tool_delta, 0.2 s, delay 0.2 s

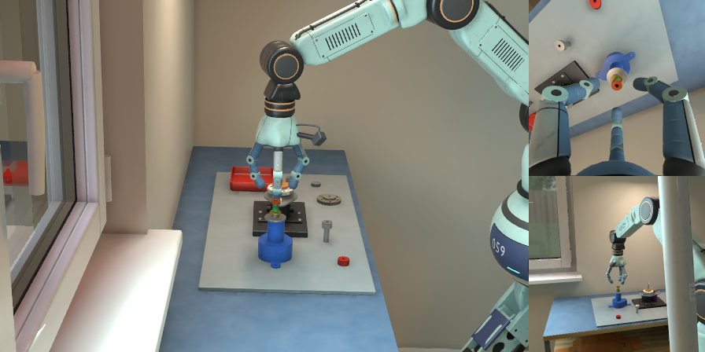R 43 615 1658, 0 100 0, -87 0 -49, 55, tips 0 -36 147, 31 18 147, -31 18 147. Base. Camera 781, 1 34 94, 100 -3 0

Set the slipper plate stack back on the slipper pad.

R500500553500500500501t500500500i500500500m499500500 B500500500
